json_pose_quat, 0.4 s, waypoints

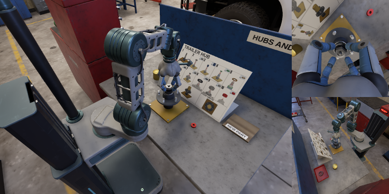R 427 -37 174, 0 0 -100, -99 -11 0, 48, tips 0 -33 158, 34 0 158, 0 33 157, -34 0 157. Base. Camera -17 -520 742, 37 61 -70, 81 -58 -8
{"arm": {"position": [0.427, -0.037, 0.174], "rotation": [0.002, -0.745, 0.667, 0.000], "gripper": 0.048, "thumb": [0.000, -0.033, 0.158], "index": [0.034, 0.000, 0.158], "middle": [0.000, 0.033, 0.157], "ring": [-0.034, 0.000, 0.157]}, "base": [0.000, 0.000, 0.000]}

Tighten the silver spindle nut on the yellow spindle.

{"arm": {"rotation": [0.001, -0.745, 0.667, 0.001], "gripper": 0.032, "thumb": [0.000, -0.020, 0.158], "index": [0.022, 0.000, 0.158], "middle": [0.000, 0.022, 0.157], "ring": [-0.022, 0.000, 0.157]}}
